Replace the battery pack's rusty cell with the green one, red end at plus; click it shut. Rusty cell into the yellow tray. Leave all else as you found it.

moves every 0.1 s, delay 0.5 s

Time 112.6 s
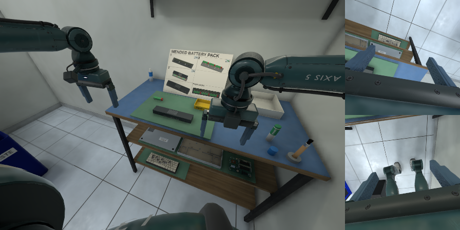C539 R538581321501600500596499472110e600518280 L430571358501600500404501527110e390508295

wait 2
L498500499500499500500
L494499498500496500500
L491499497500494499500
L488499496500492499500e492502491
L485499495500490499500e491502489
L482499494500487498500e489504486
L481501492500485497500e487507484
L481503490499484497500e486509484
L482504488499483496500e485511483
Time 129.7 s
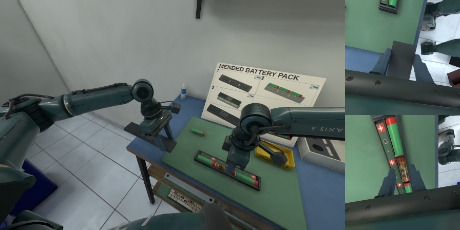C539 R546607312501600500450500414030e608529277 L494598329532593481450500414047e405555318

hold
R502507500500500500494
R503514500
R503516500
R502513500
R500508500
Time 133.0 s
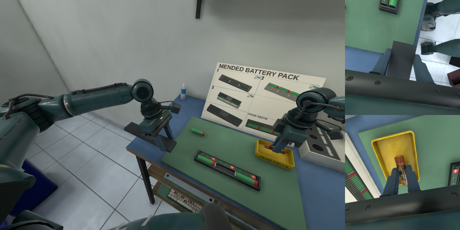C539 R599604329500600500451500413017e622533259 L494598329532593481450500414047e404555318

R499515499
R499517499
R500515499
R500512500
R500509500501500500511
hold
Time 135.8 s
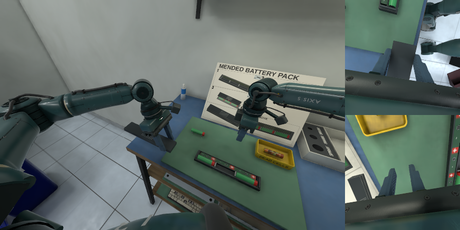C539 R566604343500600500450500413030e603532281 L494598329532593481450500414047e404555318

R465502515
R476501510
R488501505
hold
hold
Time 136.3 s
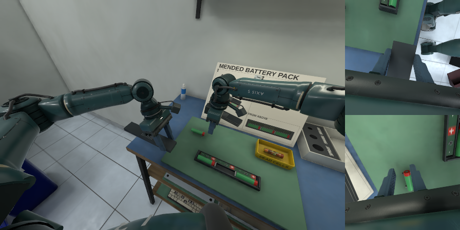C539 R538605355500600499450500414031e577536296 L494598329532593481450500414047e405555318

hold
hold
hold
R501506501
R501513501500501500500
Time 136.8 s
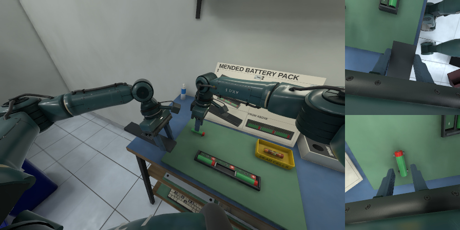C539 R529605359500600500450500413034e570538298 L494598329533593481450500414047e404555318

R501516501
R500514501500500500496
R500513500500500500500
R500511500
hold
R500502500
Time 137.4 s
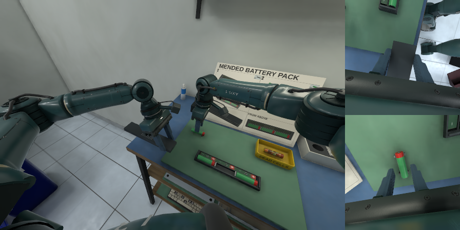C539 R530609359500600500449500414034e569540298 L494598329532593481450500414047e404555318

hold
R500500500500500500482
hold
hold
hold
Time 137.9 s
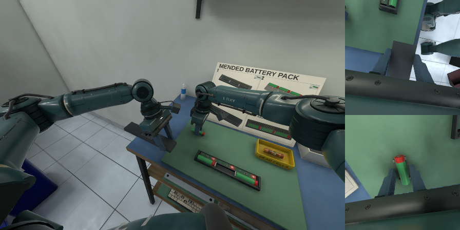C539 R530614360500600500449500414030e569542298 L494598329532593481450500414047e404555318

hold
hold
hold
hold
R500491500
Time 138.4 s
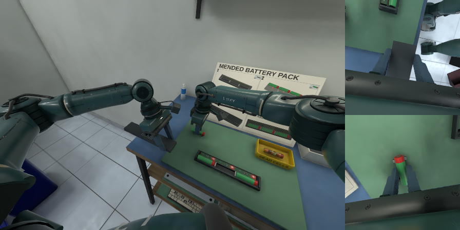C539 R530614360500600500449500414017e569542298 L494598329533593481450500414047e404555318

R501481498
R504476489
R508479478
R513488467
R516497458
R517501453
R517502453e537488480
R518502453e535488478
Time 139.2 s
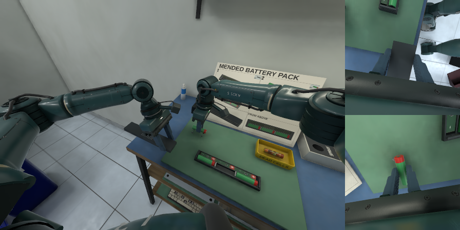C539 R531606355500600501449501414017e575536296 L494598329533593481450500414047e404555318

R517502454e532492478
R516503456e528495479
R515502459e525494479
R512502468
R508501478
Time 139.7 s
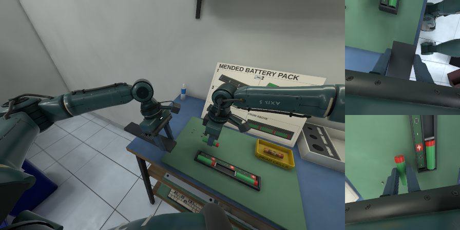C539 R540605332500600501449501414017e595530286 L494598329533593481450500414047e404555318

R504501490
hold
hold
hold
R500506499
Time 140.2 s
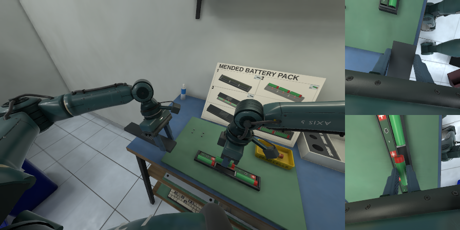C539 R546606313500600500449500414017e607527277 L494598329533593481450500414047e404555318

R501511499
R501513500
R501510501
R500509500
R500508500
R500505500
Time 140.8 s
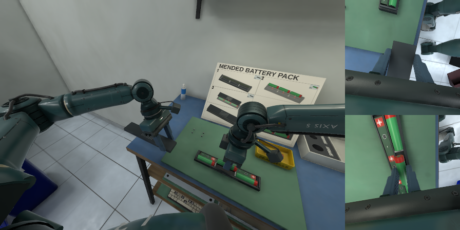C539 R547608312500600500449500414017e607529277 L494598329533593481450500414047e404555318

hold
hold
hold
R500502500500500500510
hold
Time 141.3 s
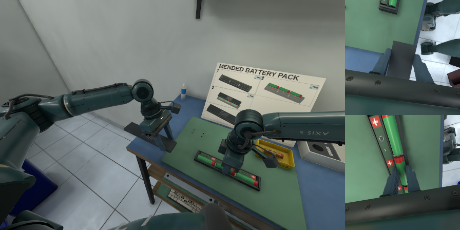C539 R547613313500600500449500414017e607531278 L494598329533593481450500414047e404555318

hold
hold
R501500501
R501490501
R503479499500500500507
R511471493
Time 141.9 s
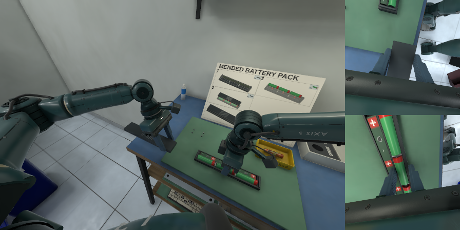C539 R547613312500600500449500414027e607531278 L494598329533593481450500414047e405555318

R522471484500500500518
R533474477e527485462
R540479471500500500515 L502500499
R544482469 L510501496
R545483468500500499515 L520502491
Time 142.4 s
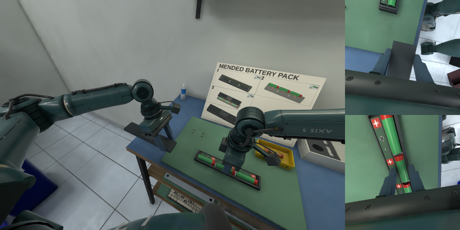C539 R548607312500600500449500414032e609527275 L494598329533593481450500414047e404555318

R545483468 L533503485
R544483468499500499514 L543504480
R544483469 L548505478e541504516
R541484471499500500507 L549505477e544503514
R532488477 L549504477e547502512
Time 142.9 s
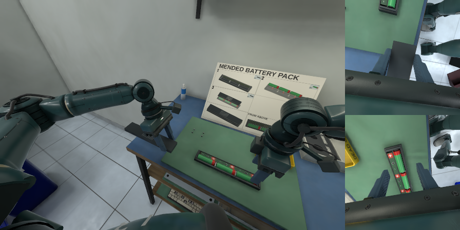C539 R564596300500600501449500414058e622524256 L496598329533593481450500414047e406555319

R523492484 L550505477e549502509
R512496492 L549505478
R505498497 L549504478
L547504478
L544504479
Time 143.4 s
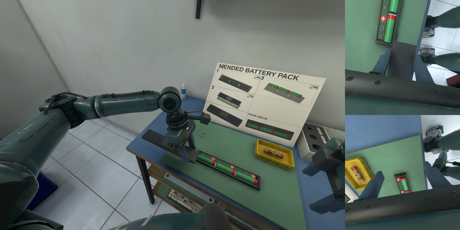C539 R587587283499600501449500414085e632533220 L520601317532593481450499414047e430558327

L535504484
L524502489
L512501495
hold
L500500500
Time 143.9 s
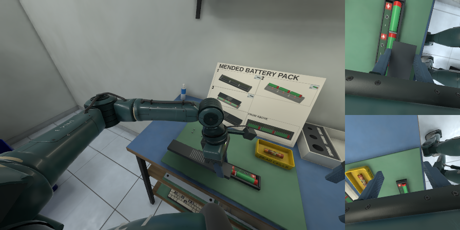C539 R592585280500600500449500414085e632535217 L545603306532593481450499414047e456559328

hold
L501500500
L509501502
L518502504
L525502505501499500500
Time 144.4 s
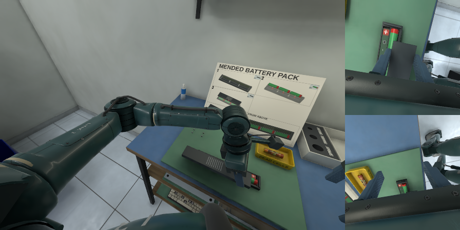C539 R592585280500600500449500414085e632535217 L554604302532593481450500414047e462560326

L526502505
L521504504
L513506503
L506508502e504501498
L502509501e501502499
L501509500e500503499
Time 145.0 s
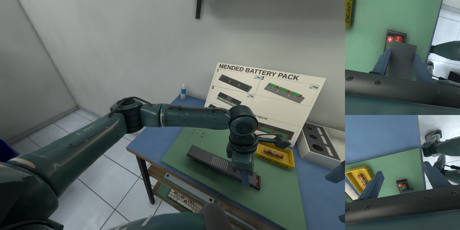C539 R592585280500600500449500414085e632535217 L562604303532593481450500413047e471560324

L500509499e499504499
L500506499e499501500
Le499501500
hold
hold
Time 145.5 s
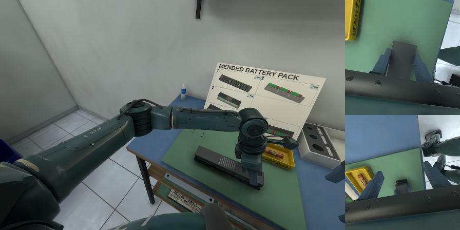C539 R592585280500600500449500414085e632535217 L567608304533593482450500413047e474561322

L500501500500500500512
hold
hold
hold
L498500501
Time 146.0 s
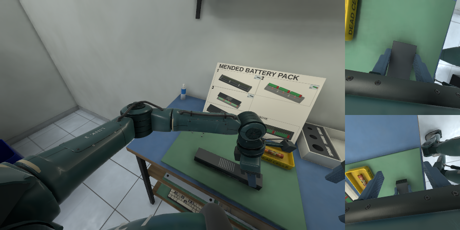C539 R592585280500600500449500414085e632535217 L567610304533593482451500413047e474561322

L490500506
L480499511
L469499518
L463499521
L466500519
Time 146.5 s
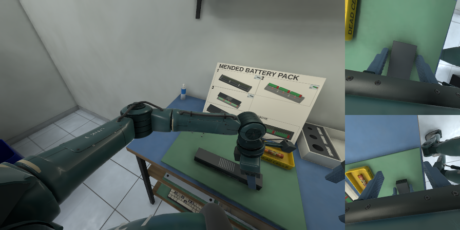C539 R592585280500600500449500414085e632535217 L567610304533593482451500413059e474562322

L476500513e477498505
L488500506e488496503
L496500503
hold
L500500500500500500478
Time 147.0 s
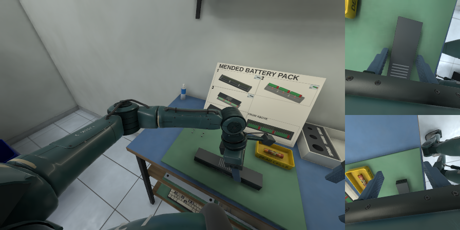C539 R592585280500600500449500414085e632535217 L553610312533593482451501413059e458563326

hold
hold
hold
hold
L500503500
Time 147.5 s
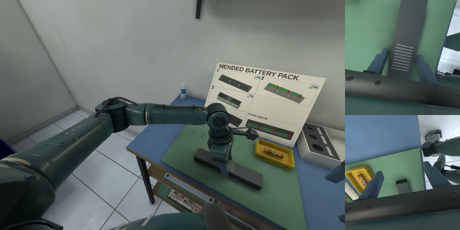C539 R592585280500600500449500414085e632535217 L549610314533593482451500413059e455562327

L500507500
L500510500
L500513500
L500513500
hold
hold
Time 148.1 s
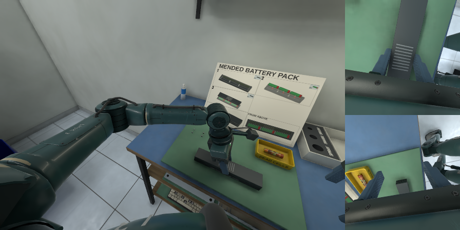C539 R592585280500600500449500414085e632535217 L549610314533593482450501413047e455562327

L500507500500500501500
L500502500
R500500501 L500497500
L500493500
L500493500
hold
L500498500
